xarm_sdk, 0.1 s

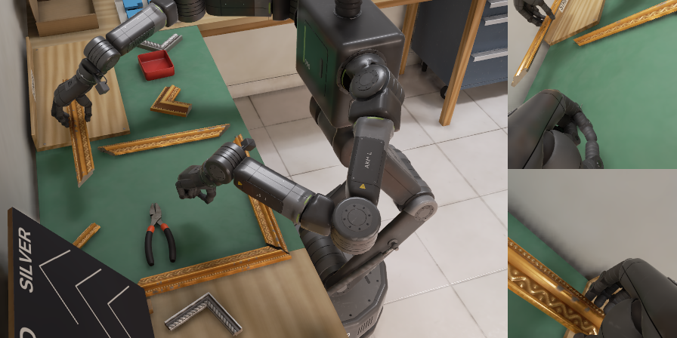R 697 -182 114, 2 -11 -99, 100 3 2, 40, tips 15 15 124, 21 69 127, 4 69 125, -12 66 122, -28 87 110. L 431 176 71, 0 -1 -100, -57 82 -1, 0, tips 17 -39 106, 19 -51 107, 7 -44 68, -10 -42 60, -22 -40 55. Base. Camera 601 1165 1109, -22 -70 -69, -95 30 0
right.set_servo_cartesian([697.2, -182.1, 114.1, 178.9, 6.4, 91.5])
right.set_gripper_position(350)
right.move_thumb(14.6, 14.6, 124.0)
right.move_index(20.5, 69.2, 126.7)
right.move_middle(3.6, 69.2, 125.4)
right.move_ring(-12.4, 65.8, 121.9)
right.move_little(-27.8, 87.1, 109.9)
left.set_servo_cartesian([431.4, 175.6, 71.1, -179.4, -0.1, -145.2])
left.set_gripper_position(0)
left.move_thumb(17.1, -38.8, 105.7)
left.move_index(19.3, -50.5, 107.5)
left.move_middle(6.5, -44.0, 67.7)
left.move_ring(-9.6, -41.7, 60.0)
left.move_little(-21.6, -40.2, 54.6)
base.move(0.0, 0.0, 0.0)

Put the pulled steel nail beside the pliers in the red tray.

right.set_servo_cartesian([697.5, -186.6, 113.3, 178.9, 6.1, 91.5])
right.set_gripper_position(220)
right.move_thumb(15.7, 55.4, 111.1)
right.move_index(20.2, 46.2, 119.1)
right.move_middle(4.4, 57.0, 121.2)
right.move_ring(-12.3, 61.0, 120.7)
right.move_little(-27.8, 88.0, 109.9)
left.set_servo_cartesian([431.7, 171.7, 71.9, -179.5, 0.0, -145.2])
left.move_thumb(17.3, -39.9, 105.1)
left.move_index(19.3, -49.2, 106.6)
left.move_middle(6.5, -44.1, 67.9)
left.move_ring(-9.8, -41.1, 59.8)
left.move_little(-21.1, -40.5, 53.9)
base.move(3.9, -29.0, 0.0)
